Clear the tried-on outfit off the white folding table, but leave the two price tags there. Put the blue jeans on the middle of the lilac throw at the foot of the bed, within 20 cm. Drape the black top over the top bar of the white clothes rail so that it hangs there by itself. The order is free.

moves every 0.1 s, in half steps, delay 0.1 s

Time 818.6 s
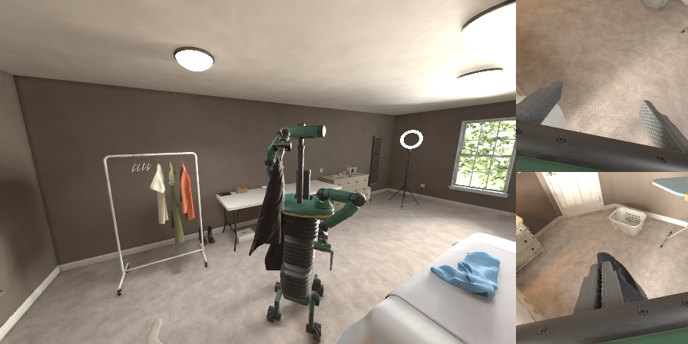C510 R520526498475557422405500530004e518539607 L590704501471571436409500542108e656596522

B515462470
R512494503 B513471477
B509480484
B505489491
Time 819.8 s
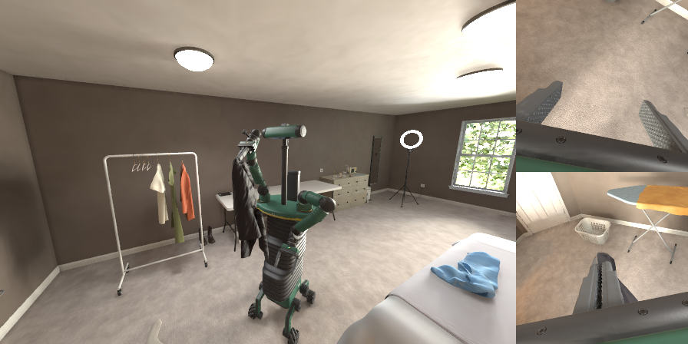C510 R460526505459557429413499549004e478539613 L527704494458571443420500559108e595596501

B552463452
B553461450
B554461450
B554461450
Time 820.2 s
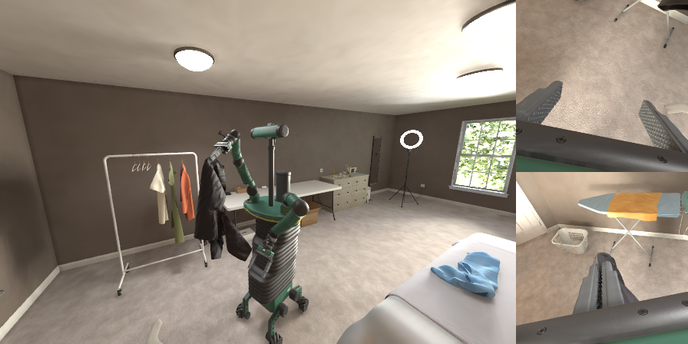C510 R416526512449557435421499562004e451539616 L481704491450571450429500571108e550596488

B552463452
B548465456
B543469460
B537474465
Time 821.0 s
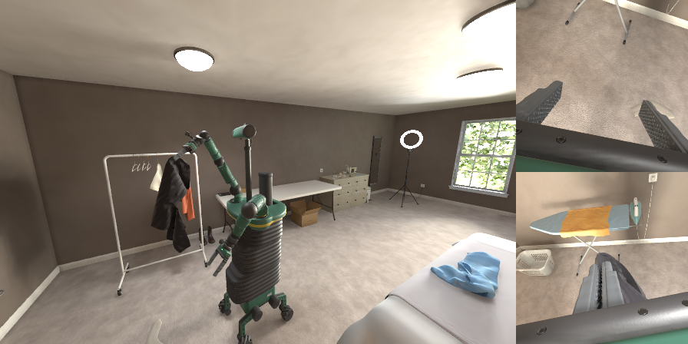C510 R358526533437557447435500576004e415539627 L418704499441571461445500584108e486596482

B506499495
B512500491
B523499483
B534498475
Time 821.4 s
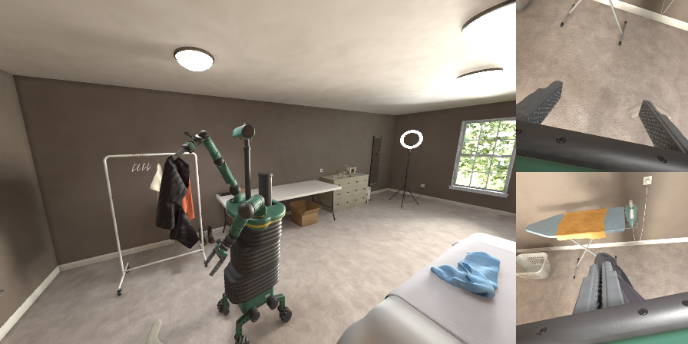C510 R355525535435556449438499578004e410539626 L412703498439570463448500585108e477596479

B543497468
B551497462
B558497457
B562496453
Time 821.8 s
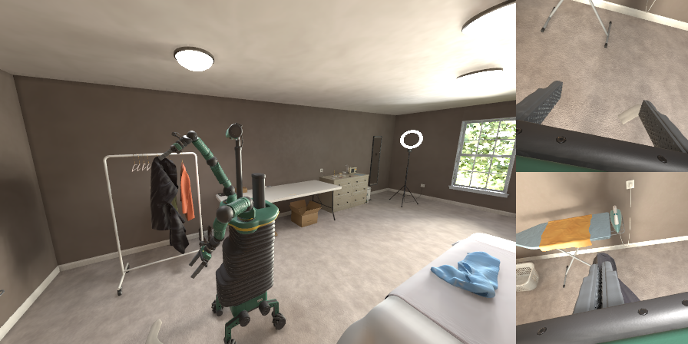C510 R326526539430557457447499585004e394539624 L380704496436571470458500591108e443596470

B565496450
B567496449
B567496449
B565495451
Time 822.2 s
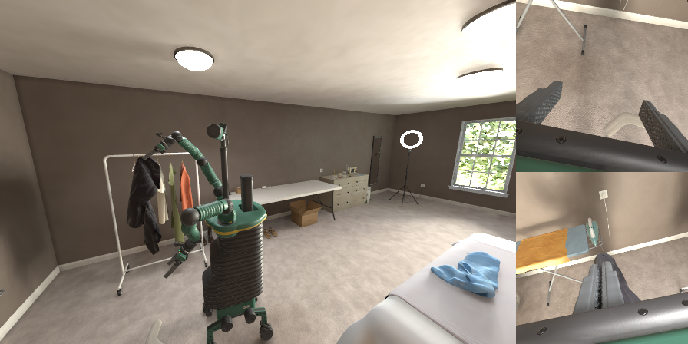C510 R292526550424557468461499592004e372539625 L339704500432571481472500596108e397596465

B562496453
B557497457
B551497462
B543497468
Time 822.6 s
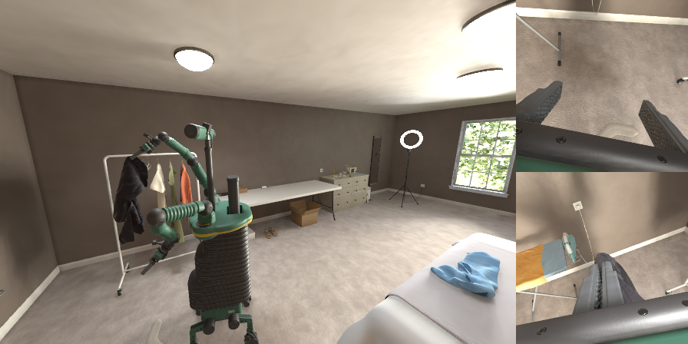C510 R263526565421557478473500596004e353539628 L303704509430571489485500599108e357596466

B534498474
B524499481
B513500489
B505501495
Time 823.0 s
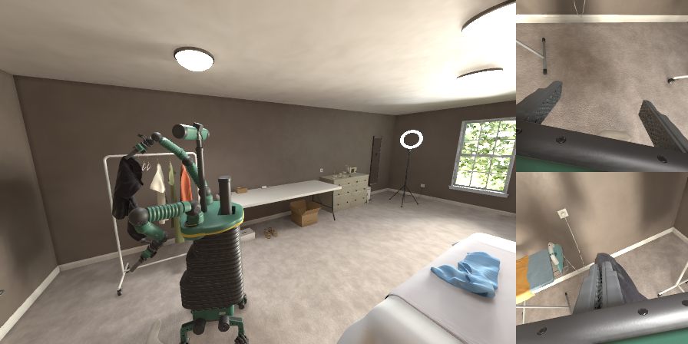C510 R251526573420557483479500598004e345538629 L288704514430571494491500600108e339596468

B507504494
B515509487
B524514479
B533519472
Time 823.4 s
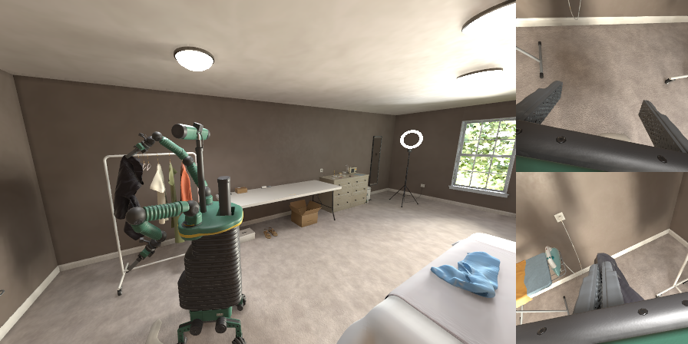C510 R248525575418556486483500599004e341539627 L281703515429570496495500600108e329596466

B541523465
B547526459
B552528454
B556530451
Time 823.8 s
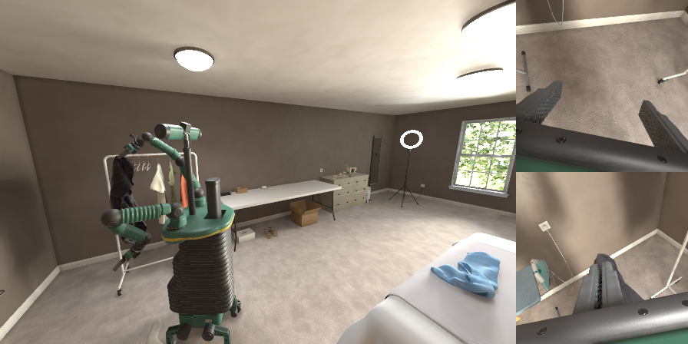C510 R228526580418557496495499600004e328539621 L254704517429571505507500600108e297596463

B559531450
B559532449
B558531449
B556530451
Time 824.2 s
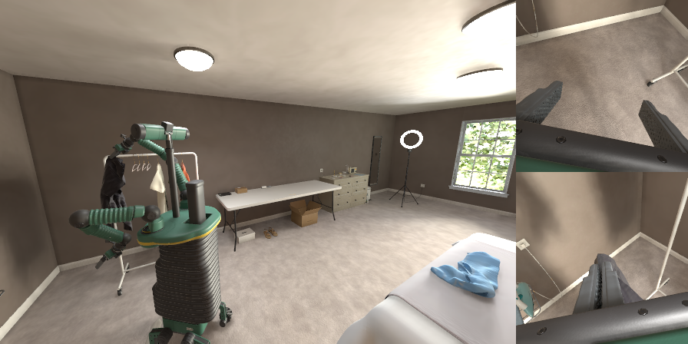C510 R204526590418557509510499599004e311539616 L221704524431571516522500597108e256596465

B552528455
B546525460
B540522465
B533518471
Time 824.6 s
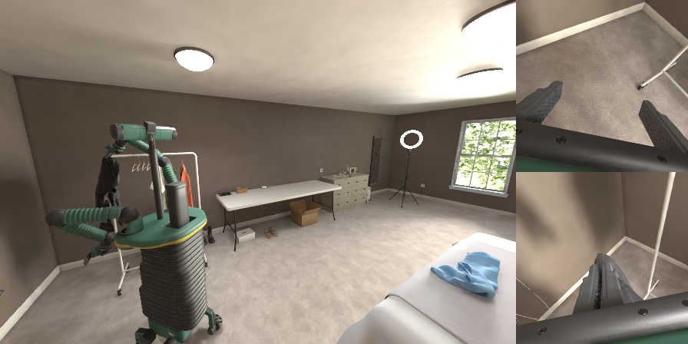C510 R187526602420557519523499597004e297539615 L196704534434571524534500594108e222596471

B524514479
B514508487
B506504494
B504505495
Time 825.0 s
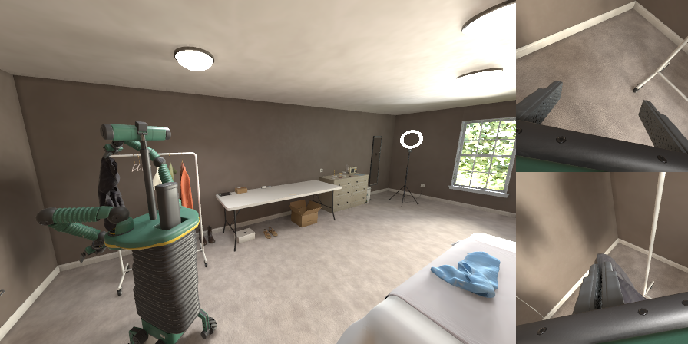C510 R182526607421557523527499596004e292538614 L187704538435571527539500592108e211596474

B506513489
B512522481
B517531473
B522539466
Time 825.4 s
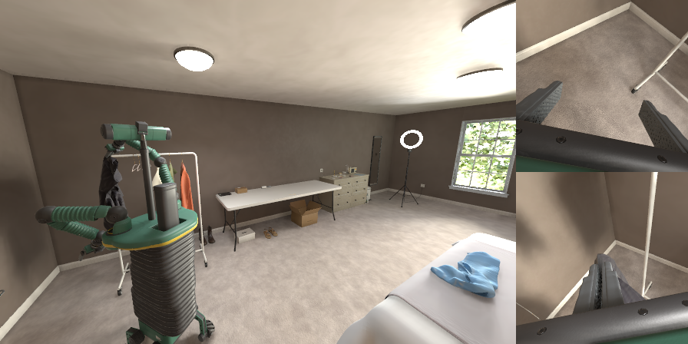C510 R181526610422556527532500595004e287539609 L181703541436571530544501590108e200596474

B526545460
B530550455
B533553451
B534555448
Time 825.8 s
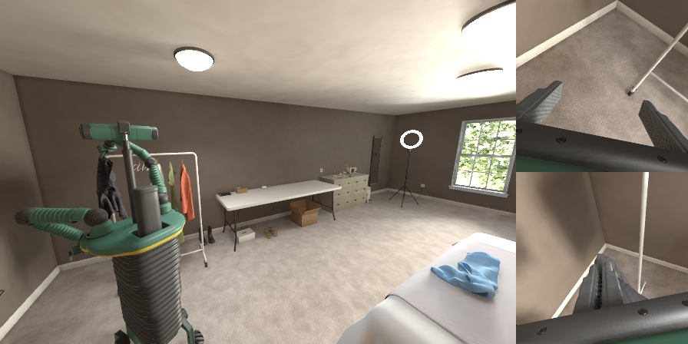C510 R169526611426557537545499589004e276539598 L160704543441571539555500583108e171596475

B535556447
B535557448
B534555450
B531552452
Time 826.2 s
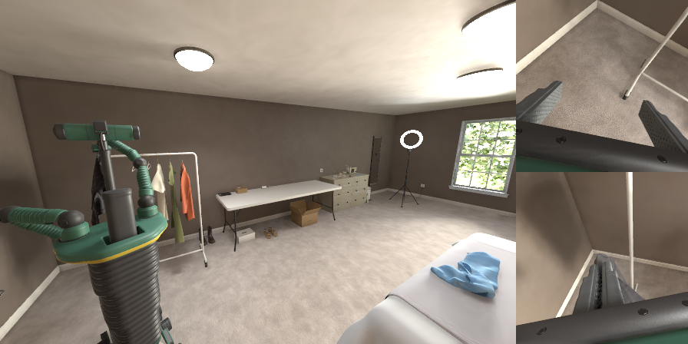C510 R156526617433557548558499581004e261539587 L138704551448571548568500574108e138596483

B528548456
B525542462
B521535469
B516527476
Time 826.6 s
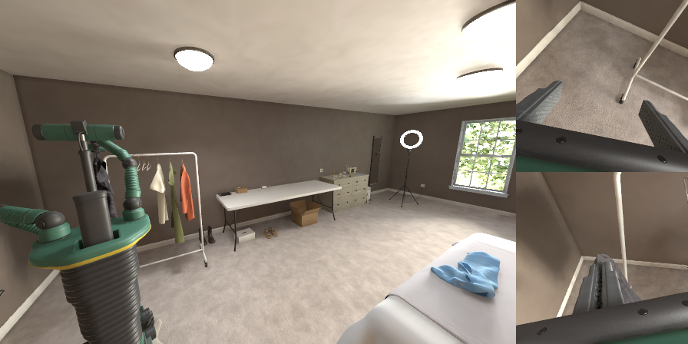C510 R147526622440557556568499574004e250539581 L121704559454571554576500565108e114596492

B510518483
B505509491
hold
hold
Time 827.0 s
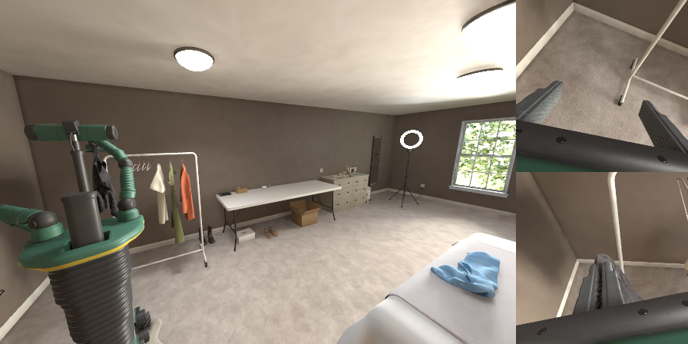C510 R146526625442557558570499571004e247539579 L118704562456571555578500562108e108596495

hold
hold
hold
hold
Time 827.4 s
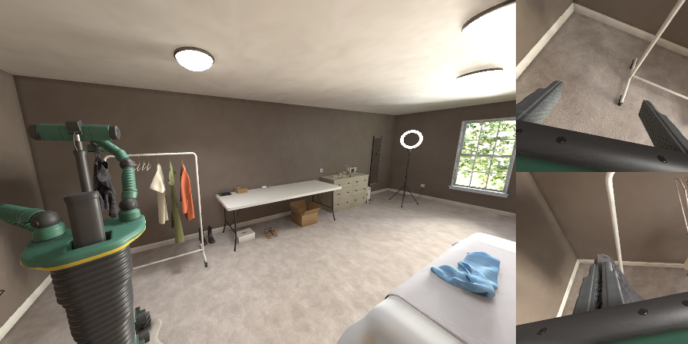C510 R147526625441557558570500572004e246539579 L119704562456571555578500563108e108596495

hold
hold
hold
hold
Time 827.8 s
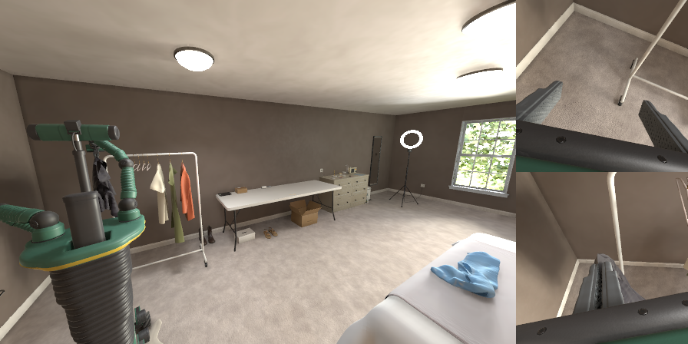C510 R147526624441557558570499572004e246539579 L118704562456571555578500563108e108596494

hold
hold
hold
hold
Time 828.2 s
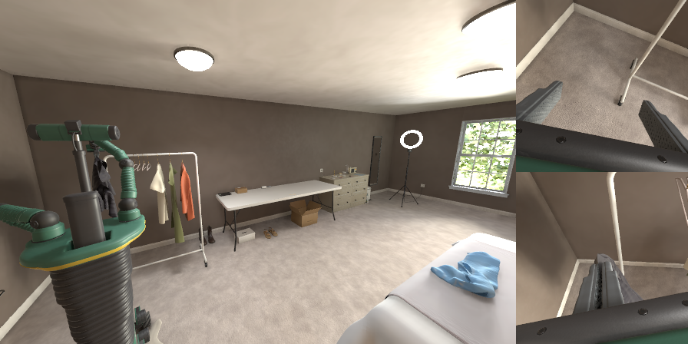C510 R147526625441557558570499572004e246539579 L118704562456571555578500563108e108596494

R505492498 L502492499
R505484498e498490501 L502486499e500488500
R505474498e499478503 L502476499e500480500
R504466500e501466502 L504466498e499470503
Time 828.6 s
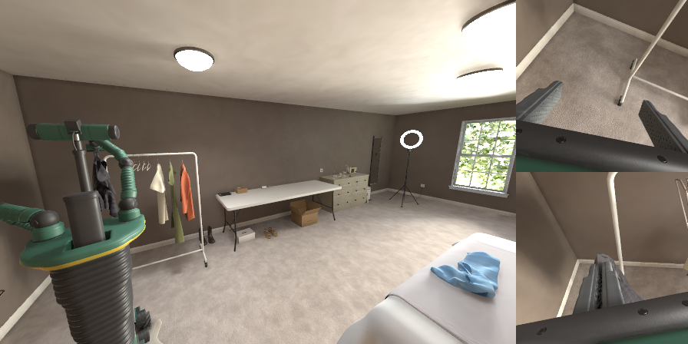C510 R147523624441557558570499572004e245536579 L118702562456571555578500562108e108594494

R504458500e498460501 L504458498e501462502
R506448499e493458499 L504450498e500454500
R505442498e485460496 L503442501e502446499
R505448498e488462497 L503446501e502450499
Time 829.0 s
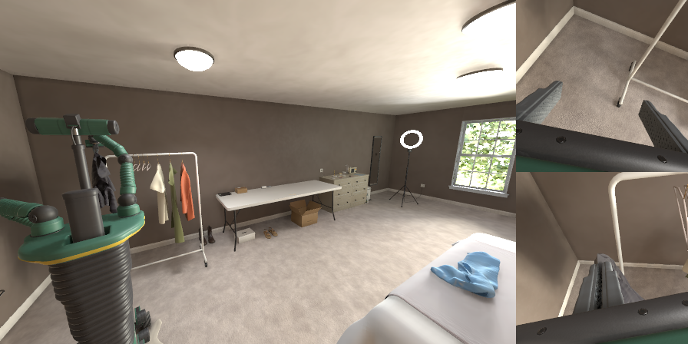C510 R147514625441557558570500572004e244528578 L118692562456571555578500562108e108584494

R504456498e496462500 L502456499e500460500
R504458500e499460503 L502460499e500462500
R504454500e498460501 L502456499e501460502
R506456499e498460501 L504458498e501460502
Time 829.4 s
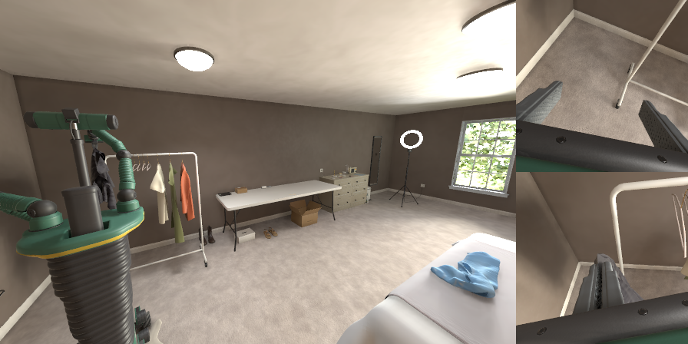C510 R147505625441557558570499571004e244520578 L118683562456571555578500563108e108575494

R505458498e500460500 L504460498e501462502
R505458498e501460502 L502460499e500464500
R504458498e501460502 L502458499e500462500
R504456500e496460502 L504454498e500458500
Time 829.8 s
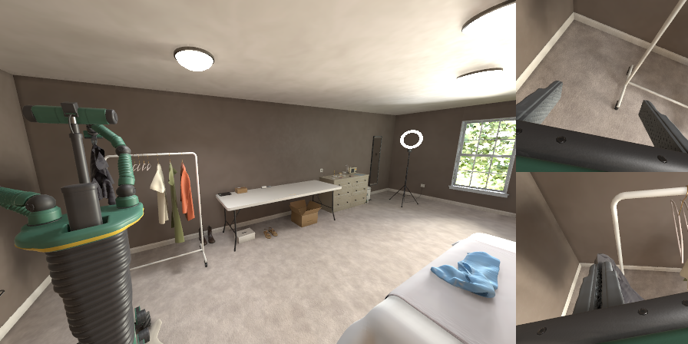C510 R147497624441557558570499572004e244511578 L118675562456571555578500563108e108567494

R506454499e496460502 L504456500e501458502
R506456499e498460501 L503458501e499462503
R506458499e501460502 L502460499e498464501
R505456498e498460501 L504456498e500460500
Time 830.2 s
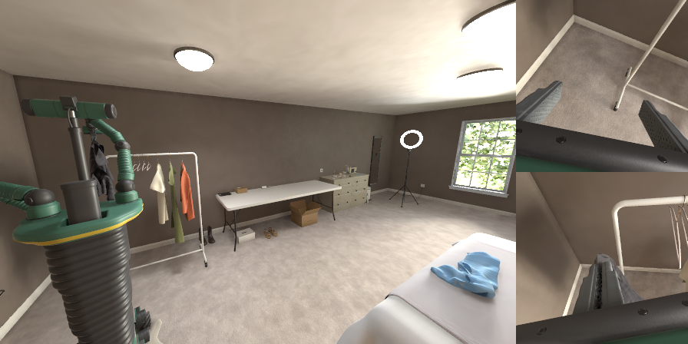C510 R147488625441557558570499572004e244503578 L118666562456571555578500563108e108558494

R505456498e498460501 L504456498e500460500
R504456500e498460501 L502456499e501460502
R504456500e498460501 L502456499e501460502
R505456498e498460501 L502458499e501460502
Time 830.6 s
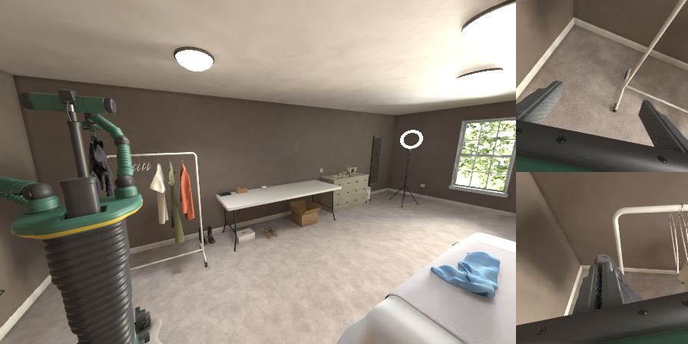C510 R147480625441557558570499572004e244494578 L118658562456571555578500563108e108550494

R505456498e498460501 L504458500e500460500
R506456499e498460501 L504456500e500460500
R506456499e498460501 L504456498e500460500
R506456499e499460503 L502458499e501460502
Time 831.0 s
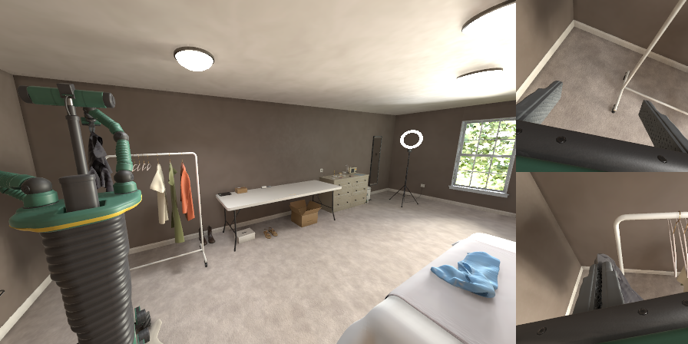C510 R147471625441557558570499572004e244486578 L118649562456571555578500563108e108541494

R505458498e502458504 L502460499e499464503
R505466498e511456504 L504466498e497470503
R506476499e511466504 L504474498e497478503
R506484499e503482503 L504484500
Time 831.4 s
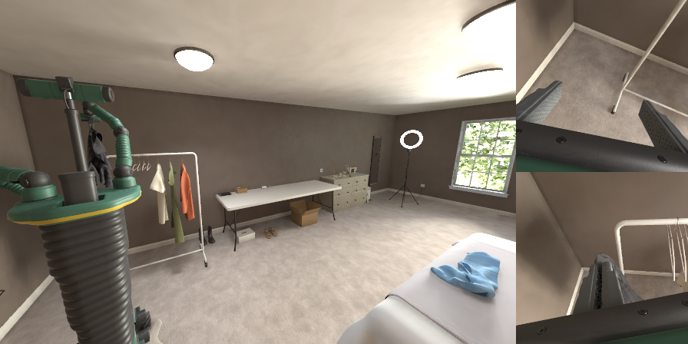C510 R147465625441557558570499571004e246477579 L118643562456571555578500563108e108535494

hold
hold
hold
hold
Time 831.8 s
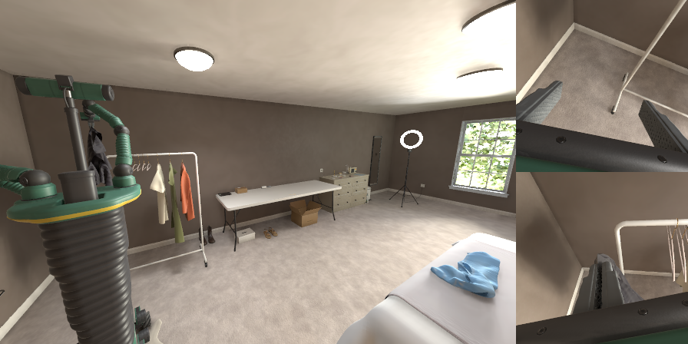C510 R147464625441557558570499572004e246477579 L118642562456571555578500563108e108534494

hold
L504496498
hold
hold
hold
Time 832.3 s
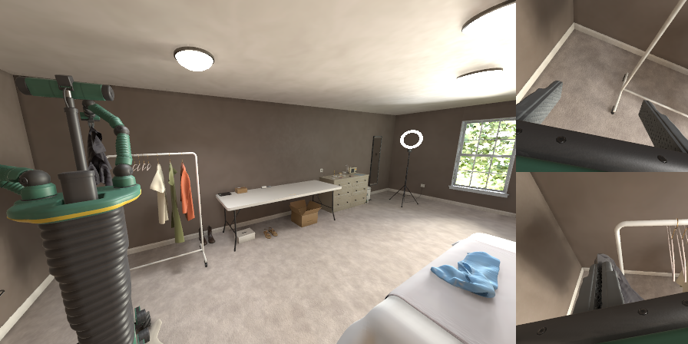C510 R147464625441557558570499572004e246477579 L118642562456571555578500563108e108534494

hold
hold
hold
hold
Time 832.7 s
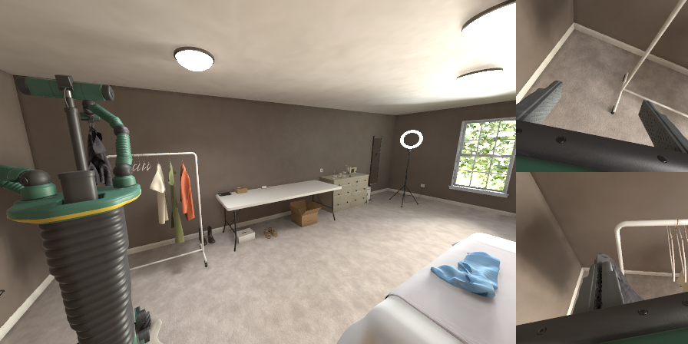C510 R147464625441557558570499572004e246477579 L118642562456571555578500563108e108534494

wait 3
B501501500
B505504499
B511508497
B519512495
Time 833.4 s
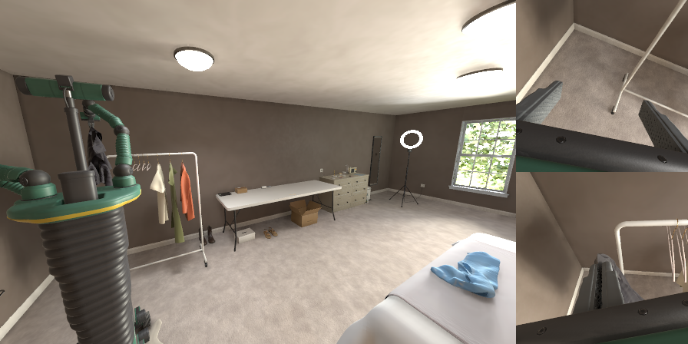C510 R147464625441556558570500571004e243477580 L117642563456571555578500562108e105534496

B525517494
B531521492
B537525491
B543528489
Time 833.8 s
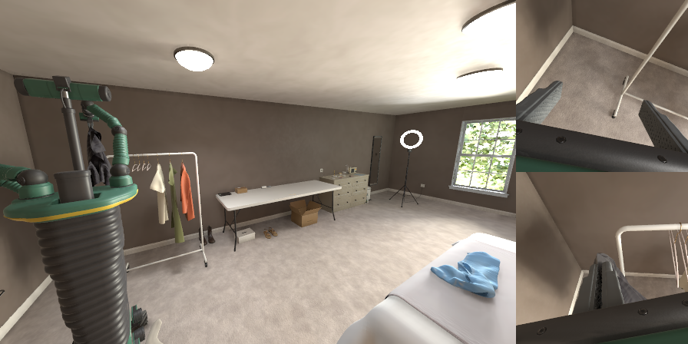C510 R136464632442557559572500570004e229477584 L105642570457571556579500561108e090534503

B547531488
B551533487
B554535487
B557537486
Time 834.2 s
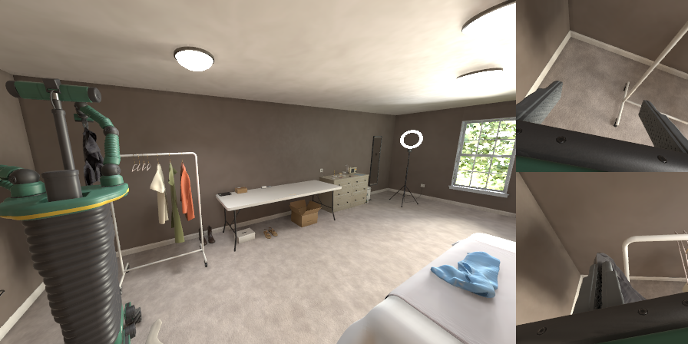C510 R116464643445557561574500567004e208477593 L083642582459571558582500558108e065534517

B558538486
B559538485
B559538485
B558538486
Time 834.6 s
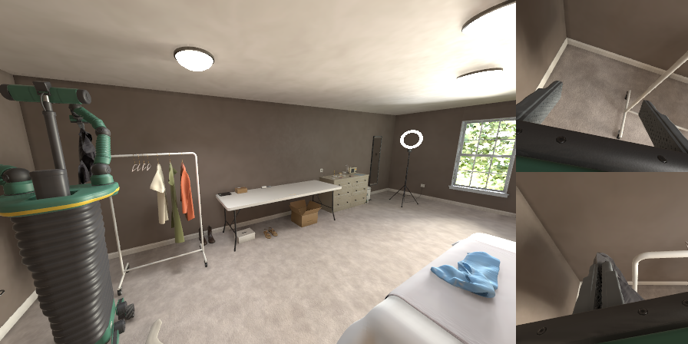C510 R092464658448557564577499564004e183477603 L057642599462571559584500554108e037534535

B556537486
B553535486
B550533487
B546530489
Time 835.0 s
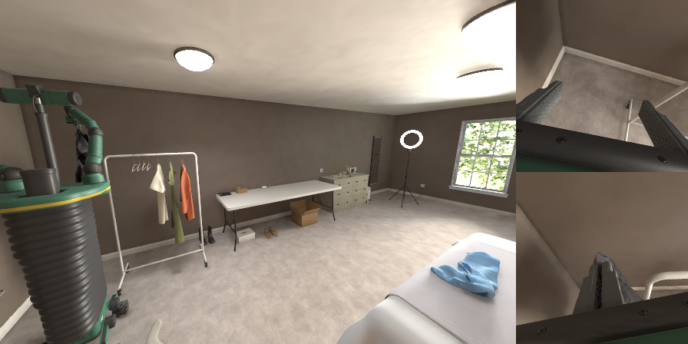C510 R070464673451557566580499561004e160477614 L033642615465571561586500550108e011534551

B541527490
B536523491
B530520493
B524516494
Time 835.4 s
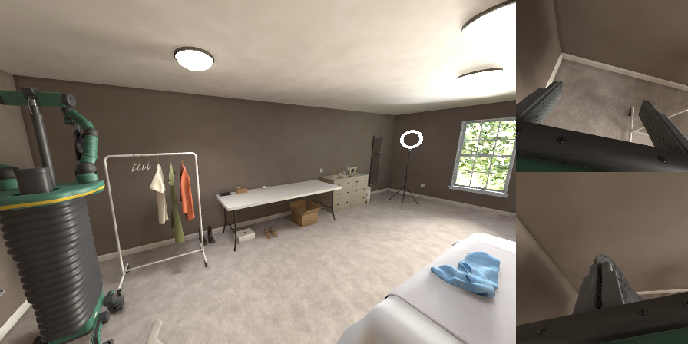C510 R055464684453557567581499558004e145477622 L017642628466571562588500548108e000534564

B517512495
B510507497
hold
hold
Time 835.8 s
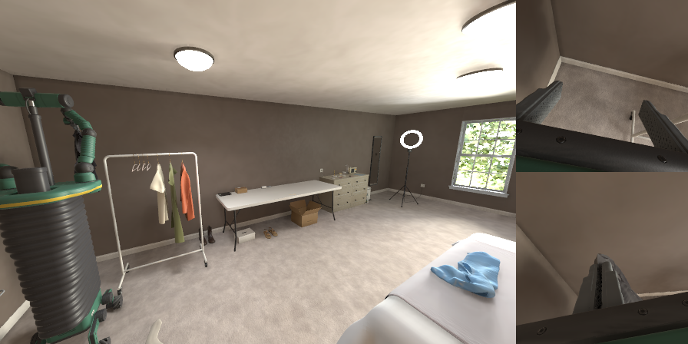C510 R050464689453557568582499557004e140476624 L011643632467571562588500547108e000534568

hold
hold
hold
hold
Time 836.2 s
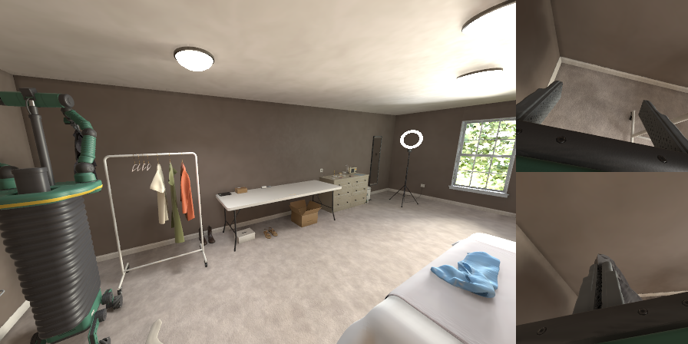C510 R052464688453557568582500557004e140477625 L012642632467571563588500547108e000534568

hold
hold
hold
hold
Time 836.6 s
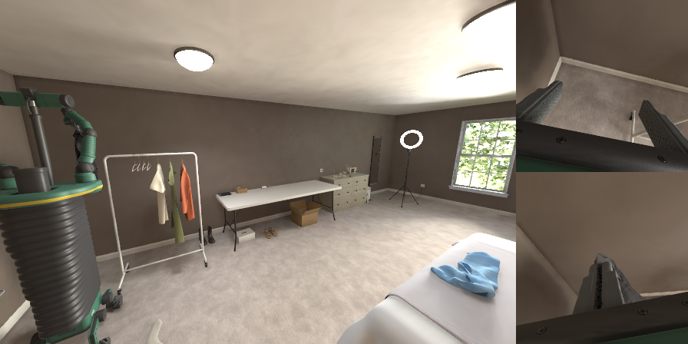C510 R051464688453557568582499557004e140477624 L011642632467571562588500547108e000534567

R507496497
hold
hold
hold
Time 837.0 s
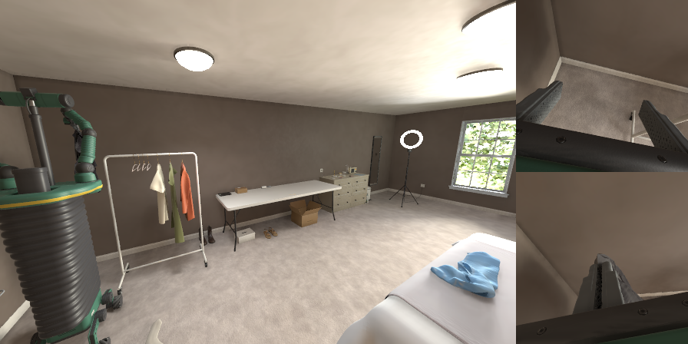C510 R051464688453557568582499557004e140477624 L011642632467571562588500547108e000534567

hold
hold
hold
hold
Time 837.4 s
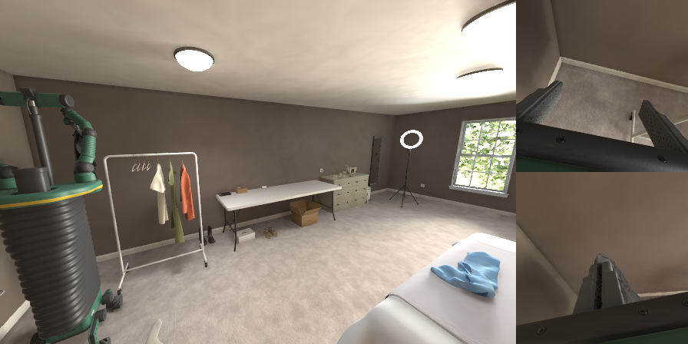C510 R051464688453557568582499557004e140477624 L011642632467571562588500547108e000534567

hold
hold
hold
hold
